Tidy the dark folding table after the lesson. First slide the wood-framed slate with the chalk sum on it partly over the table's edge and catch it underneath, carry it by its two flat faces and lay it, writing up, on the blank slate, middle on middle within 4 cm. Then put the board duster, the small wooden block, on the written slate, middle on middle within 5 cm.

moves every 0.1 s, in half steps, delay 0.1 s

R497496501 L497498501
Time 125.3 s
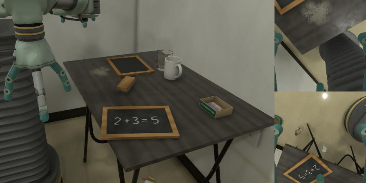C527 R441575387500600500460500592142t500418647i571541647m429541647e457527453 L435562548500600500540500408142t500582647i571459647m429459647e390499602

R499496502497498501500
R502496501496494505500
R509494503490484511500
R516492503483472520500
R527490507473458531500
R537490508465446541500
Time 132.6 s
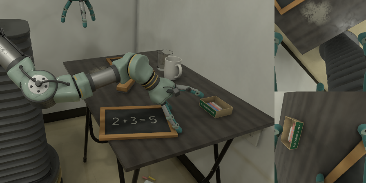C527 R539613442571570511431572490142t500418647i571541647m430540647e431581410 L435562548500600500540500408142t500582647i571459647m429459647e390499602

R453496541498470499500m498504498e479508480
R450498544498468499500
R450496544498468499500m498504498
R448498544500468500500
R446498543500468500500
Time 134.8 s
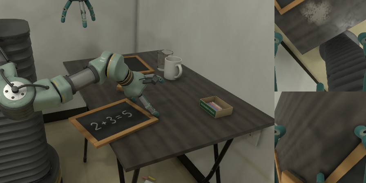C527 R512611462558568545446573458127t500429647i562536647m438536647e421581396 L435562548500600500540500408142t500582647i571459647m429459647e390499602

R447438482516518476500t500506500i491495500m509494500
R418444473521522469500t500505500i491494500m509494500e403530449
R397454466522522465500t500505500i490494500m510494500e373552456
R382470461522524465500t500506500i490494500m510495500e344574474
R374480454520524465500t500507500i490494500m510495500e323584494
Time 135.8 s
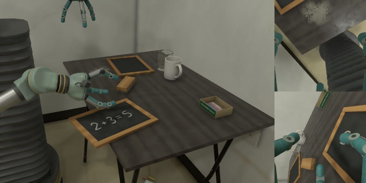C527 R472601447591526533476597492080t500450647i541524647m459524647e359602393 L435562548500600500540500408142t500582647i571459647m429459647e390499602

R371516451506528475500t500503500i497498500m503498500e297504585
R372524454505526478500i504502501m496502501e308486590
R375532457503524484500i509505501m491505501e325470590
R382548463501520492500e347462588
R391564468499516497500e373458578
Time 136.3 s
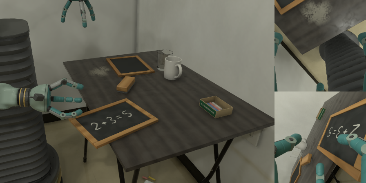C527 R447606437598512517488599498077t500453647i540523647m460523647e321600410 L435562548500600500540500408142t500582647i571459647m429459647e390499602

R404580477498508506500e406458555
R419590484499502510500e434464533
R442580491498498512500
R460562495499496510500
R477538499
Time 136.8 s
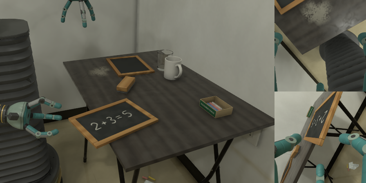C527 R431622433597518514483598497078t500453647i541524646m459524646e307593418 L435562548500600500540500408142t500582647i571459647m429459647e390499602

hold
hold
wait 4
R498496499
R498494499
hold
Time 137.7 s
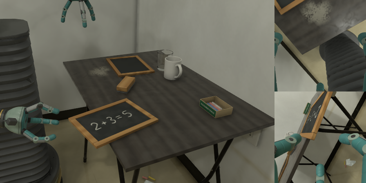C527 R430625433597519515481598497078t500453647i541524646m459524646e306592417 L435562548500600500540500408142t500582647i571459647m429459647e390499602

hold
hold
R504498499t500504500i496498500m504498500
R515498501t500505500
R530498504t500505500i496498500m504497500
R547500505t500505500i496498500m504497500
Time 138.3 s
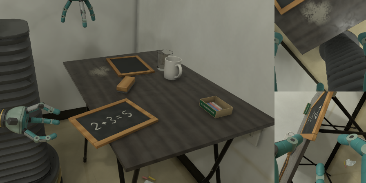C527 R432624433597519515481598497071t500457647i538522647m462522647e308593417 L435562548500600500540500408142t500582647i571459647m429459647e390499602

R558500509t500505500i496497500m504497500
R563500508t500505500i496497500m504498500
R563498508t500505500i496497500m504498500
R561498507t500506500i496498500m504498500
R548496507t500506500i495498500m504498500
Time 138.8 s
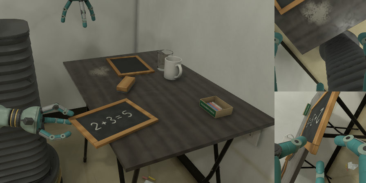C527 R445625435597519515481598497056t500465647i532518647m468518647e319601414 L435562548500600500540500408142t500582647i571459647m429459647e390499602

R534496505t500505500i495498500m504498500
R518498504t500506500i496498500m504498500
R508498503t500505500i496497500m504498500
Rt500505500i496497500m504498500
Rt500505500i496497500m504498500
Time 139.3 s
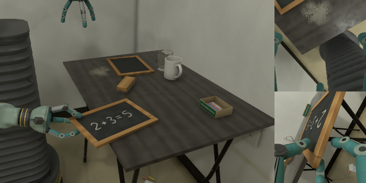C527 R449625435597519515481598497041t500474647i526515647m474515647e324604413 L435562548500600500540500408142t500582647i571459647m429459647e390499602

Rt500505500i496498500m504498500
Rt500505500i496498500m504497500
Rt500505500i496498500m504497500
Rt500505500i496498500m504497500
Rt500505500i496498500m504498500
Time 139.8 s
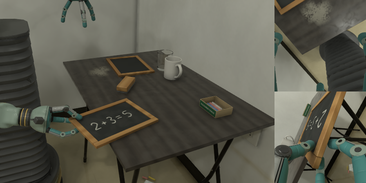C527 R449625436597519515481598497027t500482647i520511647m479512647e324604413 L435562548500600500540500408142t500582647i571459647m429459647e390499602

Rt500505500i496498500m504498500
Rt500500499i496497500m504498500
Rt500499499i496497500m504498500
Ri495497500m504498500
Ri495498500m504498500
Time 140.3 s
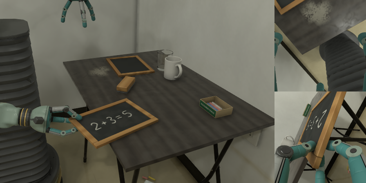C527 R449625436597519515481598497018t500482647i514508647m485509647e324604413 L435562548500600500540500408142t500582647i571459647m429459647e390499602

Ri495498500m505497500
Ri495497500m505497500
Ri495497500m505497500
Ri495497500m505497500
Ri495497500m505497500
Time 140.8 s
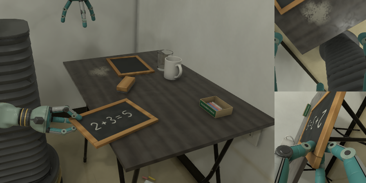C527 R449625436597519515481598497008t500482647i507504647m492505647e324604414 L435562548500600500540500408142t500582647i571459647m429459647e390499602

Ri498499499
Rt500508497i490494493m510495493
Rt500517491i479488483m521488483
Rt500525485i470483472m529484472
hold
Rt500523486
R498496499m528485475
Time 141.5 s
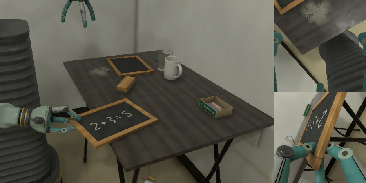C527 R450625436597519515482598497000t500485645i505501645m495501645e324604414 L435562548500600500540500408142t500582647i571459647m429459647e390499602

R496484499501500496500
R496468499501500490500
R496438499502500480500
R497412501503500472500
R499392508505500466500
R503386518506498464500
